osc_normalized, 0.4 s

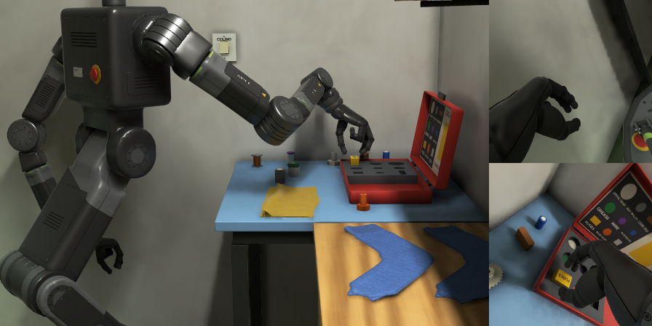R 586 -287 869, -1 -3 -100, 74 -67 1, 36, tips 15 21 124, 24 71 125, 6 73 125, -10 42 59, -22 40 54. L 72 254 488, 28 5 -96, -95 -16 -28, 16, tips 15 -31 124, 23 -62 125, 7 -63 125, -10 -40 66, -21 -39 59. Base. Camera -880 -1613 1274, 61 76 -22, 78 -63 -2

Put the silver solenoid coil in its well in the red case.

[-0.236, 0.427, 0.073, 0.016, -0.006, 0.364, 0.22, 0.000, 0.000, 0.000, 0.000, 0.007, 0.000, 0.000, 0.000, 0.000, 0.001, -0.009, 0.037, 0.003, -0.005, 0.023, 0.000, 0.000, 0.000, 0.000, 0.000, 0.000, 0.65, 0.000, 0.000, 0.000, 0.000, 0.000, 0.000, 0.000, 0.000, 0.000, 0.000, 0.000, 0.000, 0.000, 0.000, 0.000, 0.000, 0.000, 0.000]
